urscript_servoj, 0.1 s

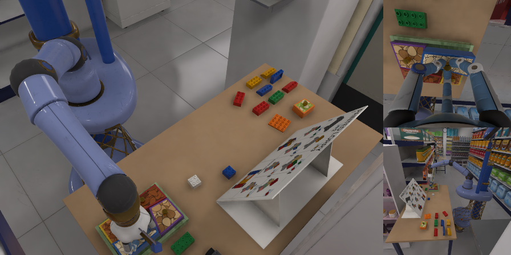R joints 26 58 43 63 143 -72 -63, 655 -54 94, 0 1 -100, -23 -97 -1, 10, tips 0 -11 147, 11 6 146, -13 8 146. Torso joints 462. Base. Camera 946 -70 873, -53 33 -78, 52 85 0
servoj([0.4535, 1.0154, 0.7514, 1.0921, 2.4954, -1.2513, -1.1024])
rq_move(237)
set_thumb([0.000, -0.011, 0.147])
set_index([0.011, 0.006, 0.146])
set_middle([-0.013, 0.008, 0.146])
set_torso([0.462])
set_base([0.000, 0.000, 0.0000])

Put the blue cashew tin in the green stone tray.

servoj([0.4549, 1.0217, 0.7509, 1.0964, 2.4920, -1.2409, -1.1025])
rq_move(255)
set_thumb([0.000, 0.000, 0.141])
set_index([-0.003, -0.001, 0.138])
set_middle([0.000, -0.001, 0.138])
